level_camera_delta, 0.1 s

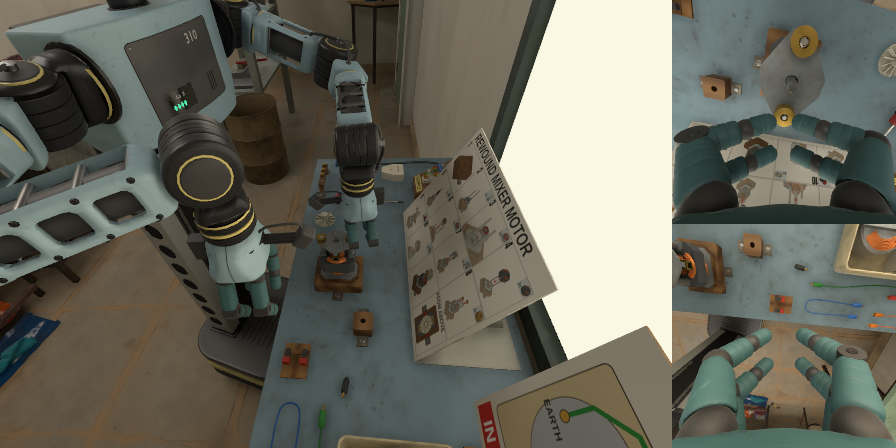R -134 368 241, 0 100 -1, 2 -1 -100, 24, tips 19 -20 131, 19 20 131, -19 21 131, -19 -20 131. L 13 482 445, 0 100 0, -11 0 99, 12, tips 18 14 109, 19 -14 109, -19 -14 109, -19 14 109. Base. Camera 619, -5 70 71, 100 7 0

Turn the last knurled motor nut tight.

R500500500500500500499t500500499i500500499m500501500r500500500 L495500511500424500501t500500500i500500500m500500500r500500500 B500500500
